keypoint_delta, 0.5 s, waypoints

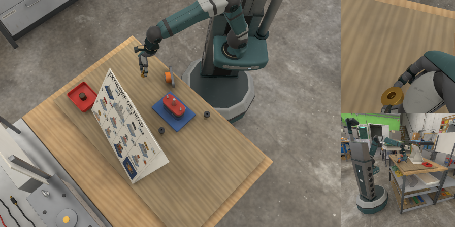R -117 1266 763, -2 75 -66, -38 60 70, 20, tips 15 22 124, 16 70 125, 6 45 63. Base. Camera 2137, 1 92 39, 100 -1 0

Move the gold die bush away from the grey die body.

R480517527432477493426446466t501515497i502487497m500500500 B500500500
